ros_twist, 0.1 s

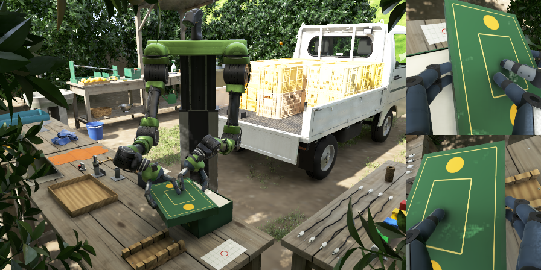R 730 -79 986, 46 54 -71, 62 -77 -18, 97, tips 0 -57 145, 12 57 147, -12 57 147. L 651 20 985, 74 -2 -68, 22 -94 27, 67, tips 0 42 145, 12 -42 147, -12 -42 147. Base. Camera 1809 126 1590, -95 -5 -30, -5 100 -1

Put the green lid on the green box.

right_twist: {linear: {x: 0.000, y: 0.000, z: 0.000}, angular: {x: 0.00, y: 0.00, z: 0.00}}
right_gripper: {position: 0.083}
right_thumb: {thumb_x: 0.000, thumb_y: 0.000, thumb_z: 0.000}
right_index: {index_x: 0.000, index_y: 0.000, index_z: 0.000}
right_middle: {middle_x: 0.000, middle_y: 0.000, middle_z: 0.000}
left_twist: {linear: {x: 0.000, y: 0.000, z: 0.000}, angular: {x: 0.00, y: 0.00, z: 0.00}}
left_gripper: {position: 0.052}
left_thumb: {thumb_x: 0.000, thumb_y: 0.000, thumb_z: 0.000}
left_index: {index_x: 0.000, index_y: 0.000, index_z: 0.000}
left_middle: {middle_x: 0.000, middle_y: 0.000, middle_z: 0.000}
cmd_vel: {linear: {x: -0.027, y: -0.027}, angular: {z: 0.06}}
